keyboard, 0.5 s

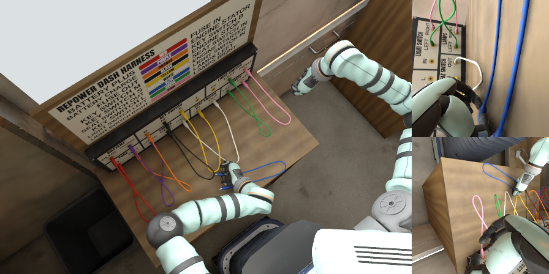R 288 910 483, -9 76 64, -54 50 -67, 10, tips 14 23 90, 15 56 92, 6 36 62. L 46 1074 216, -60 80 4, 6 10 -99, 1, tips 14 -28 89, 16 -47 91, 6 -37 56. Base. Camera 1075, 0 95 31, 100 0 0

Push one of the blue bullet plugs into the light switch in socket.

L> d40 r27 w8 k8 e10 l6 x1 thumb -1 2 1 index -1 -3 2 middle 0 -1 -4
